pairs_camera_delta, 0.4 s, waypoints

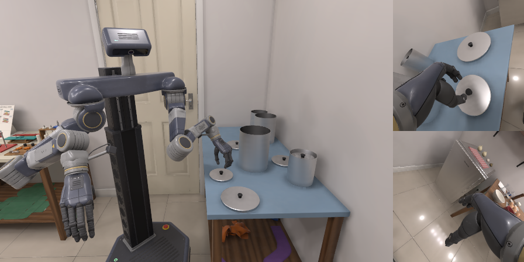R -308 257 605, 3 94 33, 39 29 -87, 96, tips 15 -12 123, 21 106 124, 4 106 125, -13 107 122, -28 104 102. L 138 177 1121, 3 94 33, -71 -21 67, 40, tips 15 -19 124, 24 -74 125, 6 -75 125, -10 -40 66, -22 -39 59. Base. Camera 1378, -3 -94 -33

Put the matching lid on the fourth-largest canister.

R: position x=+0 y=+0 z=+0 thumb thumb_x=+0 thumb_y=+0 thumb_z=+0 | L: position x=-3 y=+43 z=+19 rotation rx=-0.1 ry=+0.7 rz=+0.6 grip=-1 thumb thumb_x=+0 thumb_y=+0 thumb_z=+0 index index_x=+0 index_y=-1 index_z=+0 middle middle_x=+0 middle_y=+0 middle_z=+0 ring ring_x=+0 ring_y=+0 ring_z=+0 little little_x=+0 little_y=+0 little_z=-1 | base forward=+0 left=+0 turn_left=+0.0
